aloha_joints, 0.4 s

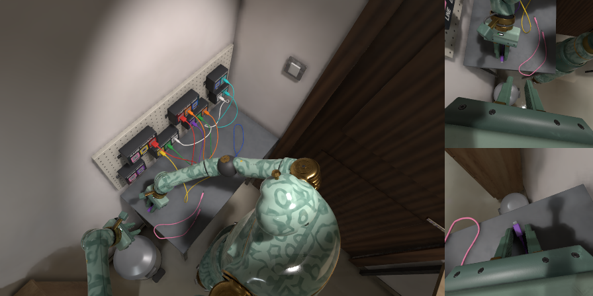R joints 64 -9 -88 38 99 -53 -26, 524 127 815, 9 49 -87, 98 -19 0, 26. L joints 84 58 -89 93 136 -83 -48, 468 246 992, -9 -49 -86, -98 18 0, 26. Torso joints 378. Base. Camera 170 260 2103, 19 -42 -89, -80 -58 11
[1.458, 1.008, -1.560, 1.620, 2.377, -1.447, -0.844, 0.23, 1.125, -0.157, -1.543, 0.656, 1.731, -0.921, -0.447, 0.23, 0.378, 0.000, 0.000, 0.000]

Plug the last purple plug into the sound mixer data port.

[1.458, 1.008, -1.560, 1.619, 2.378, -1.448, -0.845, 0.23, 1.123, -0.163, -1.539, 0.642, 1.735, -0.921, -0.458, 0.00, 0.378, 0.000, 0.000, 0.000]
